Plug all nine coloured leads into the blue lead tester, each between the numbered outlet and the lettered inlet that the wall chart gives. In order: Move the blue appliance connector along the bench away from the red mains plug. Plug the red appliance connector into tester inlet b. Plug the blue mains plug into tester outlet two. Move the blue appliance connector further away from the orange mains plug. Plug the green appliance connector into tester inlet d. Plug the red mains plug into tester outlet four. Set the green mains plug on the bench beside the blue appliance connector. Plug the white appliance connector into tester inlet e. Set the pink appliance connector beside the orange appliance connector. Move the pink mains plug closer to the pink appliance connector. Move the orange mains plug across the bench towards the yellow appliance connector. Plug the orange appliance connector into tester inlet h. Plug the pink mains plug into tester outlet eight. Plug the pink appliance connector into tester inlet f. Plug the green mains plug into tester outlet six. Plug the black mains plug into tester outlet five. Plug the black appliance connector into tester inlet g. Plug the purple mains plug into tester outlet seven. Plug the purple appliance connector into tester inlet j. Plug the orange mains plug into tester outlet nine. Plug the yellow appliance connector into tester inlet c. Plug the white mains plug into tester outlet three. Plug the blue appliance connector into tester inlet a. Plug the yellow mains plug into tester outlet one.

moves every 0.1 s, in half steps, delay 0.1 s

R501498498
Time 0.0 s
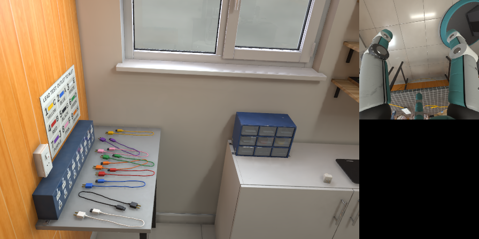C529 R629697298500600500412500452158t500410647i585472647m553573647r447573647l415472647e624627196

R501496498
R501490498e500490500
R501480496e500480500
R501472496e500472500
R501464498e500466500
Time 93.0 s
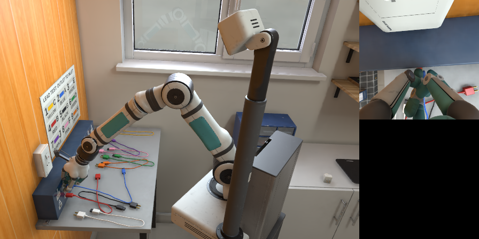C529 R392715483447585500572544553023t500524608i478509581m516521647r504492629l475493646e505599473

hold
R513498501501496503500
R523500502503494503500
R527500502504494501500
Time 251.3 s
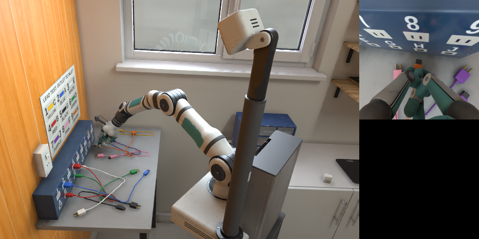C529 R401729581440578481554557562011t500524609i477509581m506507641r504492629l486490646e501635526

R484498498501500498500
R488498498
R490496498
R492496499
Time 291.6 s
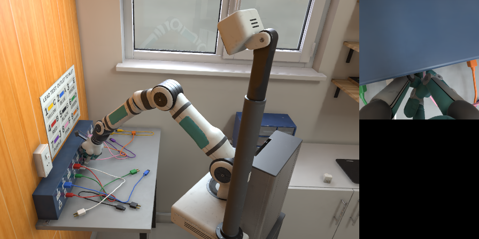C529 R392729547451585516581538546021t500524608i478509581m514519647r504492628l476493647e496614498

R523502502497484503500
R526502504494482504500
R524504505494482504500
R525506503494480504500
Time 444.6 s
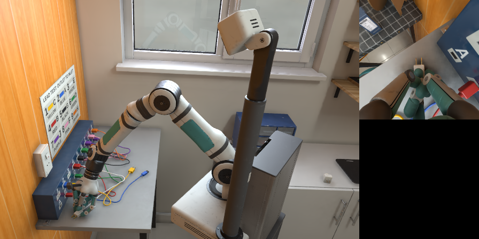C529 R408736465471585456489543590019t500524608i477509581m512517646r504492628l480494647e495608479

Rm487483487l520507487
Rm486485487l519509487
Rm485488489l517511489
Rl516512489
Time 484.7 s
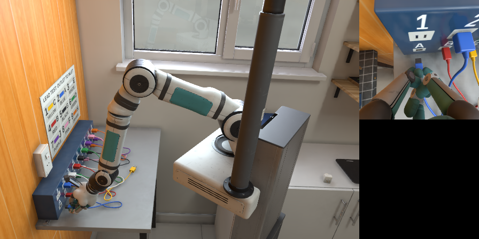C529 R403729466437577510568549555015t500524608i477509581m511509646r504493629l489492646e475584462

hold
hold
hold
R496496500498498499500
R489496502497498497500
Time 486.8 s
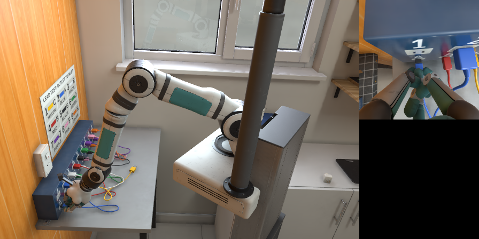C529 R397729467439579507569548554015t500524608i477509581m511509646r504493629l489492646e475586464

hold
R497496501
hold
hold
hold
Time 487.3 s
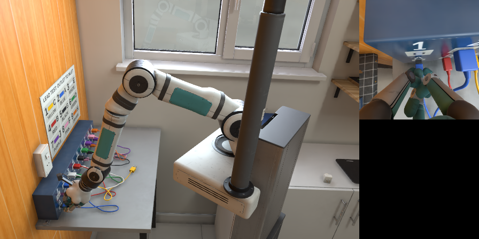C529 R396729467440579507569548555015t500524608i477509581m510510646r504493629l489493646e475586464

hold
R493496502
R489496500
R487496501
R485496501
hold
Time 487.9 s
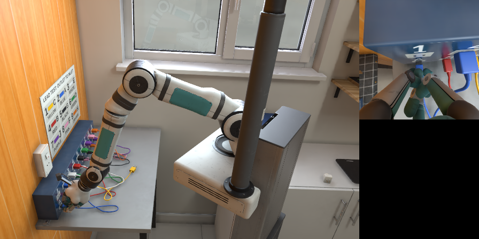C529 R395729467440580507569547554015t500524607i477509582m509512647r504493629l488495646e474586464

hold
hold
Rm506509500l490497500
hold
Rm507508500l490496500
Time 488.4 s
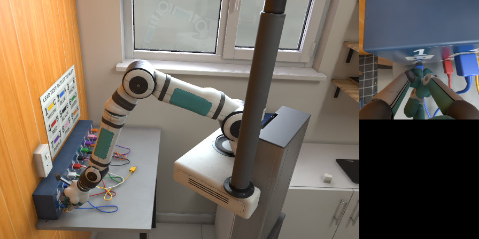C529 R395729467440580507569547554017t500524609i477509581m510513646r504492629l487496645e474587464

Rm505506500l489496500
Rm501501501l495498501
Rm499499500l499500501
Rm498498500l502501501
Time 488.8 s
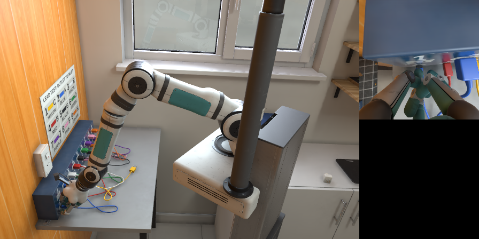C529 R393729467440579507569548554023t500524607i477509582m516522646r504493629l475492646e474587464

R502498501
hold
hold
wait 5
R516500502500496496500
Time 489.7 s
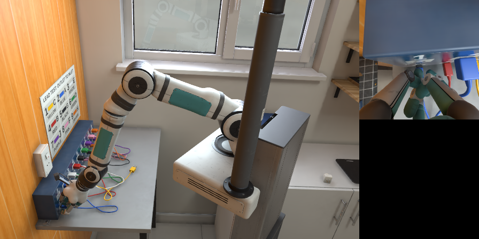C529 R393729467439579507569548554022t500523609i477509581m515520646r504492628l476492646e474587464

R531502503497490492500
R533504504495488490500
R530508505497490490500
R518506503498494495500
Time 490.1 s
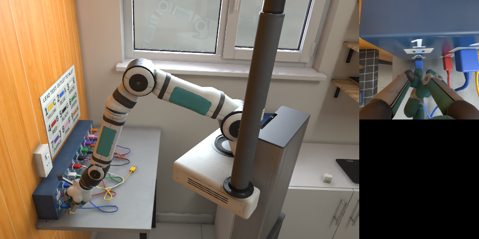C529 R398730467443582502568545558022t500523608i478509581m515520646r504492628l476492646e475585466

R508502501499498497500
hold
hold
Rm494492500l510503500
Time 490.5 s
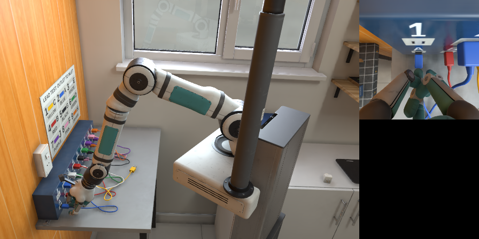C529 R400732467446584500568544559022t500523609i477509581m515520646r504492628l476492646e475585467

Rm489486493l516505494
Rm487483488l521507488
Rm488483486l520506486
Rm489485485l518506485
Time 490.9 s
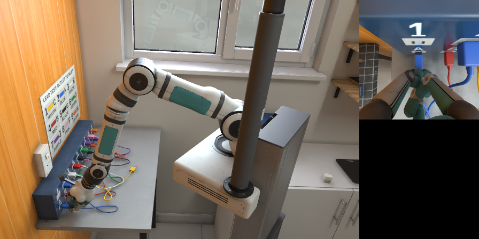C529 R400732467446584500568544559011t500523608i478509581m505507641r504492628l491497642e475585467

Rm488485484l518507484
hold
hold
Rm487486484l517508484
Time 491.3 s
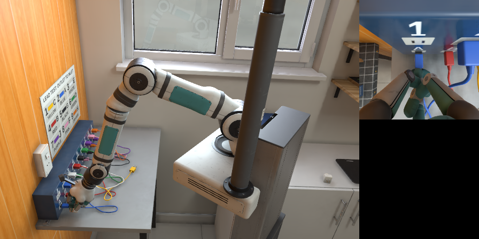C529 R401732467446584500568544559011t500524608i477509581m506504639r504492628l493496639e475585467

hold
hold
R494496500
R487494499
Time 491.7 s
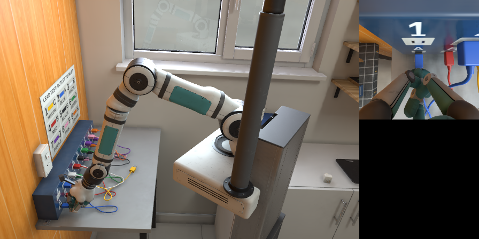C529 R400732467446584500568544559011t500524608i477509581m506504638r504492628l493495639e475585467

R481492499l517509484
R474492501
R472494500m489485484
R468492500
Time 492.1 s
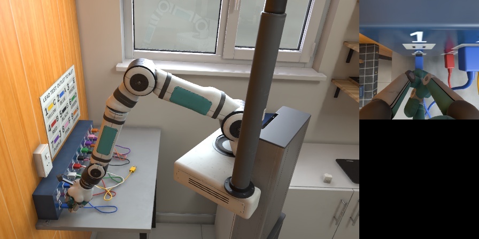C529 R399732467447585500568543559011t500524607i478509581m503508639r504493629l491499639e475586467

R466490500l519505484
R463488501l519505485
R463490501
R461490502
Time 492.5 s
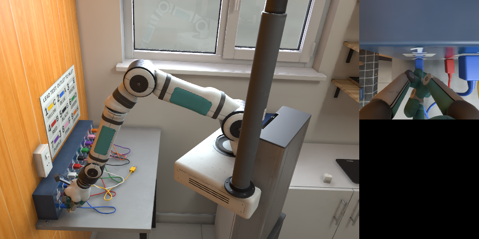C529 R396731467447585500569542559013t500524608i477509581m501511638r504492628l489503638e474587467

R463490501
R468492500
R480494501
R495496502
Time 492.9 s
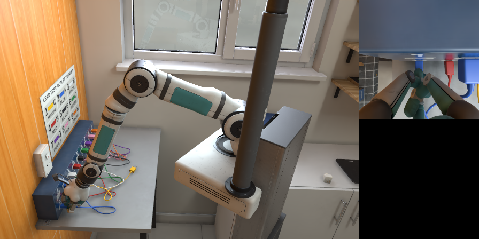C529 R396731467448585500569542559014t500524607i478509581m499513638r504493629l487505638e474587467

R510498502
R516498502m492481485l519505485
R514496501
hold
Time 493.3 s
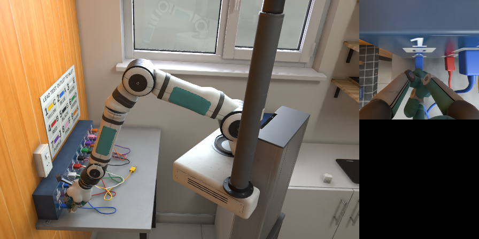C529 R398731467446584500568544559012t500524608i477509581m503508638r504492628l491499638e474586467

hold
Rm489485485
Rm500497503l503500502
R504496501m511512509l486493509
Rl486494507
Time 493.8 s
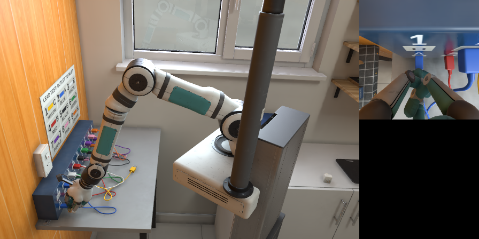C529 R398731467446584500568544559012t500524608i477509581m504508640r504492628l490498641e475586467

hold
hold
hold
hold
hold
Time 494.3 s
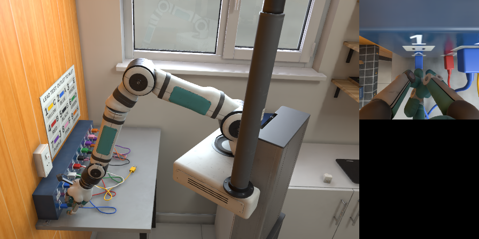C529 R398731467446584500568544559021t500524607i477509582m514519646r504493629l477493646e475585467

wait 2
R515478499
R530458501
R547436507499502502500
R560424512499506502500
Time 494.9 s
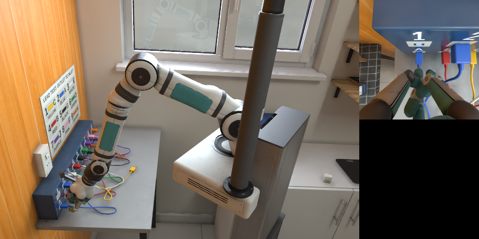C529 R403725467446584500568544559021t500524608i477509581m514519646r504493629l477493646e477581467

R558430516499518502500
R553446518500530500500
R549456523502538501500
R550462530501542503500
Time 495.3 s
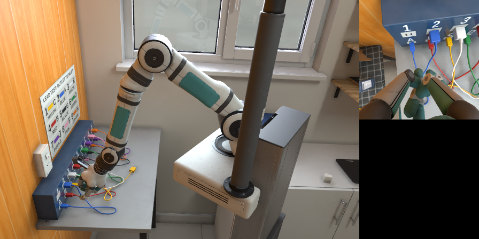C529 R415711471445583509576545547022t500523609i477509581m514519646r504492628l477493646e486566466

R552472542501548503500
R551478552503556503500
R549486562503562503500
R547496567503566503500
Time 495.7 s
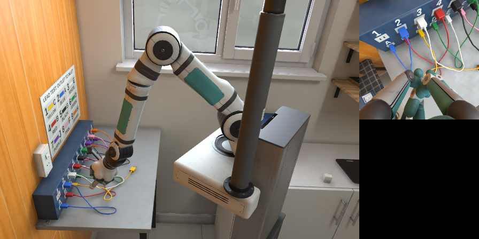C529 R426706481451582530587547515021t500523608i478509581m514519646r504492628l477493646e492559464

R542502574505568504500
R539506577506570502500
R538510579506572502500
R540514580506574502500
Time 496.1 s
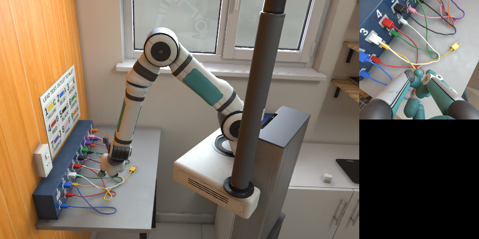C529 R436706498471580553582549471022t500523609i477509581m514519646r504492628l477493646e491560465

R539524582506574502500
R538536585506572500500
R536552585504566500500
R534560579504558500500
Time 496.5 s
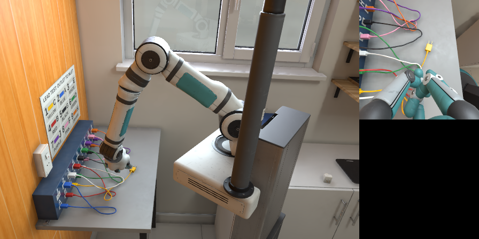C529 R445713517504577563555551434021t500523608i478509581m514519646r504492628l477493646e484569472

R526552560504536500500
R519538540502516501500
R512518520
hold
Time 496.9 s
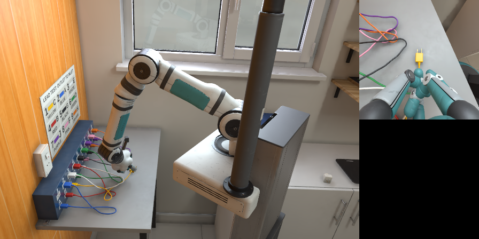C529 R450724529519576562538552424021t500524609i477509581m514519646r504492628l477493646e478581481

hold
R504506512
R508516524
R512528535498502499500
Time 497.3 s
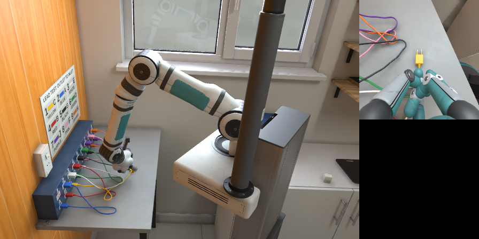C529 R451725530519576562538552424021t500523608i478509581m514519646r504492628l477493646e478583483

R513534537
R512534530
R507528520
R506520511
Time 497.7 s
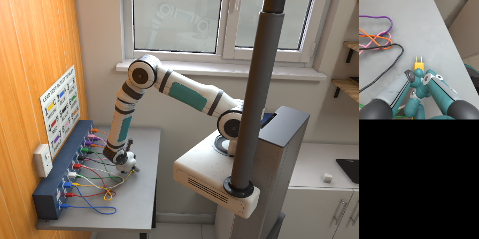C529 R453733537520577561538551423021t500524608i477509581m514519646r504492628l477493646e476589488

R504514506
R503506503
hold
hold
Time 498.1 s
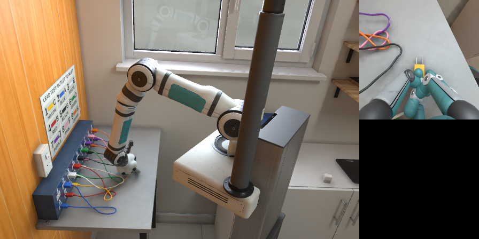C529 R453735539519577561538552423021t500523609i477509581m514519646r504492628l477493646e476592490

Rm494491500l510503500
Rm489486493l517505493
Rm487482488l521507488
Rm486483487l520508487
Rm485485487l519511487
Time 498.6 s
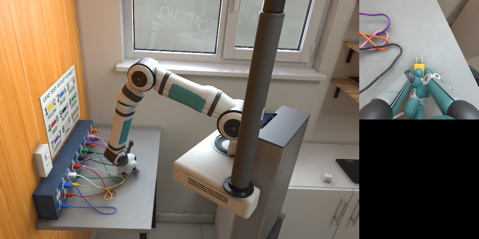C529 R453735539519577561538552423017t500524608i477509581m512513646r504492628l484492646e476592490

Rm483487487l518513487
hold
hold
hold
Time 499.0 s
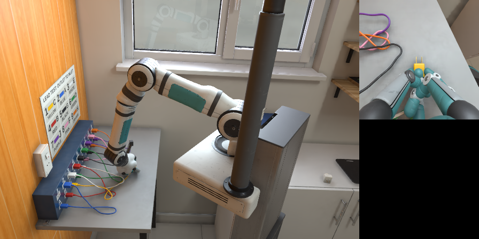C529 R453735539519577561538552423017t500524607i478509582m513512645r504493629l485492645e476592490

R517492494
R535484488
R550474476
R557468464
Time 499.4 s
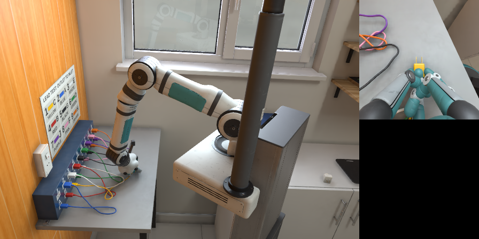C529 R456734537519577561538552423017t500524608i477509581m512512645r504493629l484492645e476589489

R549460452
R534452447
R509444448500494500500
R488438453499486502500
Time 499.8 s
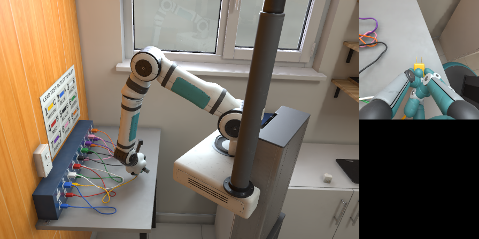C529 R466725527519577561538552423017t500524609i477509581m512512645r504492628l484492645e480579483

R473436459500474504500
R466436465499464508500
R462442466499458508500
R460450465499456508500
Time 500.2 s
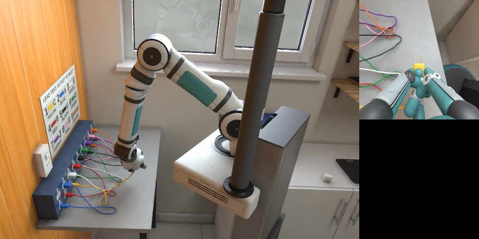C529 R460712518504577563550554432017t500524607i477509582m512512645r504493629l484492645e487566475

R467464468500462506500
R477476476499474504500
R488488487499486502500
hold
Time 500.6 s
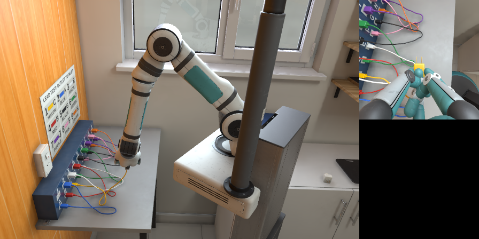C529 R451703511483577561564556447017t500524608i477509581m512512645r504493629l484492645e493558470

R502498501
hold
R501498498499498502500
R490494487497492501500
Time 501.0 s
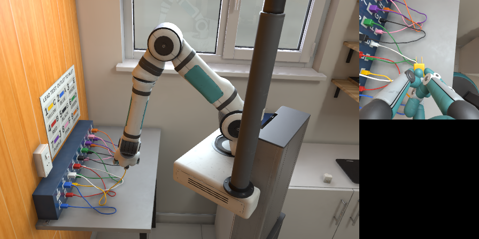C529 R451703510482577561565556449017t500524607i478509582m512512645r504493629l484492645e494558470

R476486474498484499500
R458480454499470497500
R446478434499456497500
R442482422499446497500
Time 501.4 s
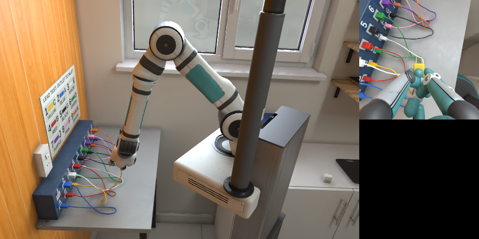C529 R444701504474578557572555458017t500524608i477509581m512512645r504493629l484492645e495556468

R445490416500438496500
R452498415498434495500
R459506413498434495500
R462514416500434496500
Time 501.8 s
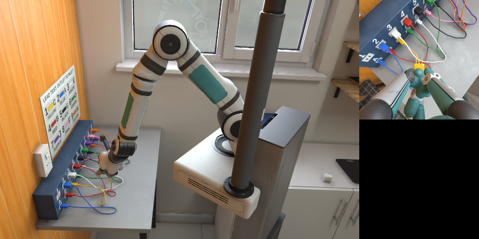C529 R431699486455580540585552494017t500524609i477509581m512512645r504492628l484493645e497554463

R460520420500436496500
R453526439499444497500
R448532463499452497500
R446534490499460497500
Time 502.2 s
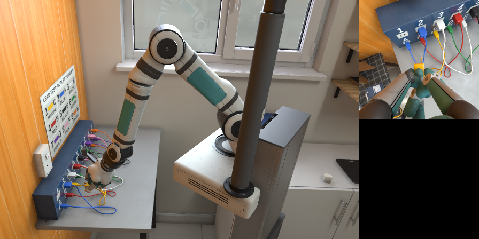C529 R420703468444581517581548534017t500524607i477509582m512512645r504493629l484493645e493558461

R450534508499466497500
R457530511500474500500
R465526508500480500500
R476518501500488500500
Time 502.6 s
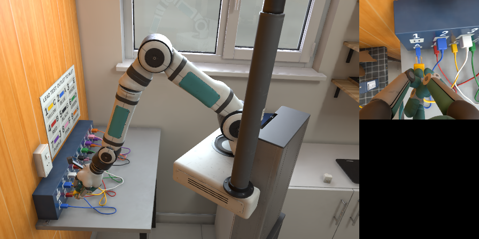C529 R409711467443582502570547554017t500524608i477509581m512512645r504493629l484493645e486566466

R487510501
R496504500
hold
R504498501500498500500
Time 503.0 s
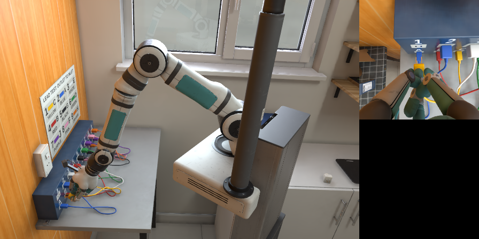C529 R404715467444583499567547557017t500524608i478509582m513512645r504493629l484493645e483570467

hold
hold
R492498499498504506500
R484498498496506509500
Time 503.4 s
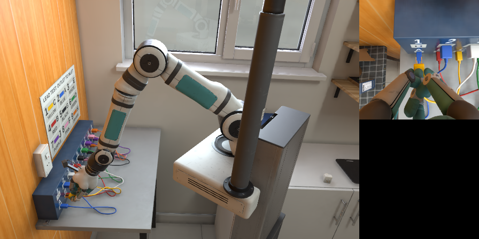C529 R405715467444583499567546558017t500524608i477509581m513512645r504493629l484493645e483570467

R483498500497504507500
R485498501498502506500
R487498499
R492498499
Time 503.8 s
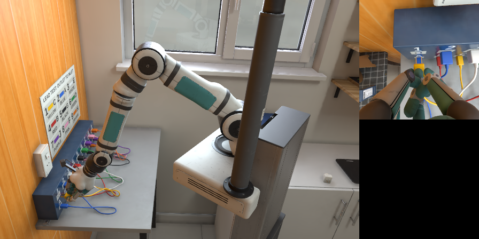C529 R400715467439580499566551555017t500524609i477509581m513512645r504492628l484493645e482572467

R492498499
R491498501
R493498502
R496496500
